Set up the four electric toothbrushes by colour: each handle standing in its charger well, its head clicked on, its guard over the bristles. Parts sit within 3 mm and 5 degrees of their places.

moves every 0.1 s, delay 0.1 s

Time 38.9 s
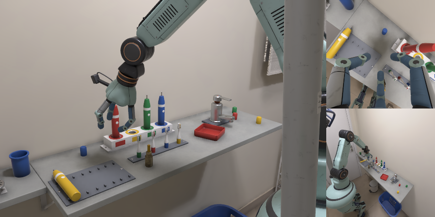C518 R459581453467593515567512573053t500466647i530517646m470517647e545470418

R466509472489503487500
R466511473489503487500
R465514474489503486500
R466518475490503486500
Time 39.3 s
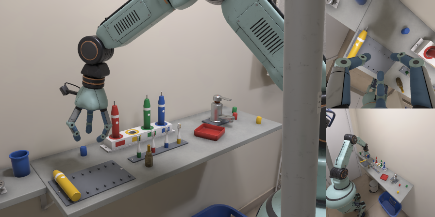C518 R445586440488599501572508569053t500466647i530517646m470517647e527482419

R469521477491503487500
R477523481492503489500
R484523486494503492500
R491519493496502496500
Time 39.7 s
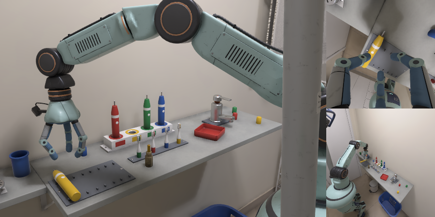C518 R433595429509599488577501564053t500466647i530517646m470517647e509505418

R496513497498501498500
R499506500
R500503500
hold
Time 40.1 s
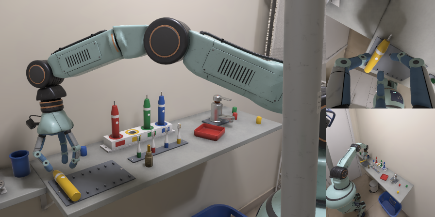C518 R431601427513598484578500563053t500466647i530517646m470517647e504514418

hold
hold
R500505500
R500511501
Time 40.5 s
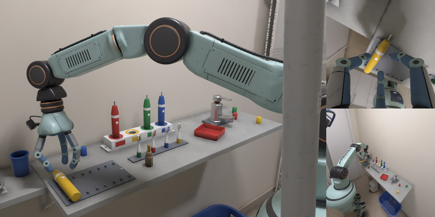C518 R431601427513598484578500563053t500466647i530517646m470517647e504514418

R500517501
R500521501
R500518500t500506498i493496498m507496498
R500512500t500503500i498499500m503498500
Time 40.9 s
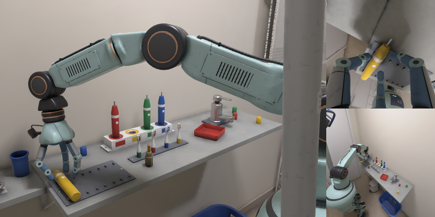C518 R431609427513598484578500563052t500466647i530517646m470517646e503517419

R500506500t500508498i491495497m510494497
Rt500499501i501501501m499500501
Rm497502501
Ri499499502m502499502
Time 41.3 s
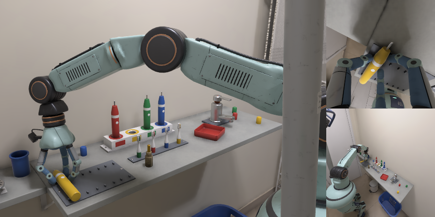C518 R431611427513598484578500563039t500470646i524514645m477513645e502519419

R500500500i492495501m509495500
Ri491495501m510494500
Rt500505499i498499499m503498498
Rt500514497i491495495m509495495
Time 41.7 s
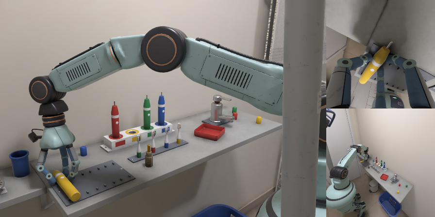C518 R431611427513598484578500563032t500468647i518510647m482510647e502519419

Rt500521493i483490489m518490489
Rt500523490i478486485m523486485
Rt500522490i483486488m517486488
Rt500524489i490486492m509486493
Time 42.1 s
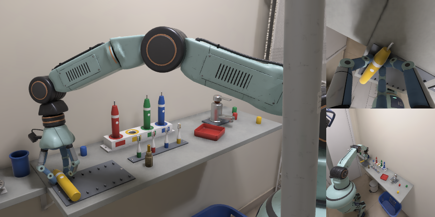C518 R431611427513598484578500563018t500473646i507510641m494509641e502519419

Ri492487494m507486495
Ri493486494m506486494
R500499500
R500494500500499500500
